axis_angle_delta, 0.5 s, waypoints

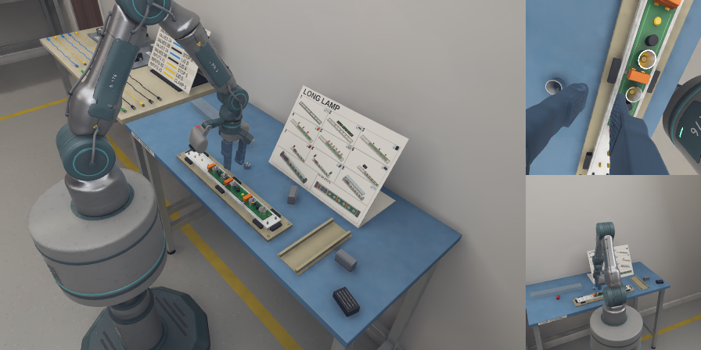R 427 -83 67, -12 1 -99, -99 6 12, 35. Base. Camera -176 -889 853, 53 56 -64, 73 -68 1

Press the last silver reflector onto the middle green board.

position: 7.3 1.4 -2.9; rotation: 0.06 -0.86 -0.51 0.6
base: 0.0 0.1 0.0
